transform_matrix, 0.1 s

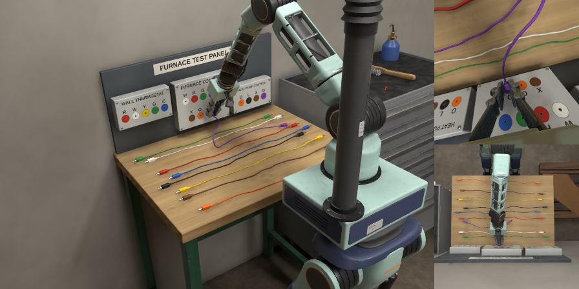R 722 10 92, 57 1 -82, -1 100 0, 14. Base. Camera -622 742 785, 77 -42 -48, -51 -86 -6
matrix: -0.820 -0.015 0.573 0.722 -0.011 1.000 0.010 0.010 -0.573 0.002 -0.820 0.092; gripper: 0.014
base: 0.000 0.000 0.000

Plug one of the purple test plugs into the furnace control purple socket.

matrix: -0.820 -0.015 0.572 0.721 -0.011 1.000 0.010 0.010 -0.572 0.002 -0.820 0.092; gripper: 0.026
